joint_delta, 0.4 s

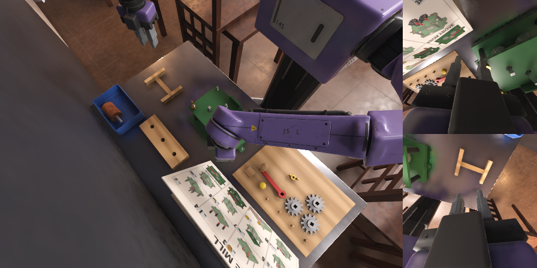R joints 120 58 74 101 -33 -118 48, 495 -277 262, 0 1 -100, 54 -84 -1, 28. L joints 122 31 52 97 -40 -81 38, 513 139 147, -1 0 -100, -61 -79 1, 36. Torso joints 778. Base. Camera 633 249 736, -16 -32 -93, -80 59 -6

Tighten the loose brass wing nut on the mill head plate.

R500501500500501499499500 L515465496520505527612501 B500500500
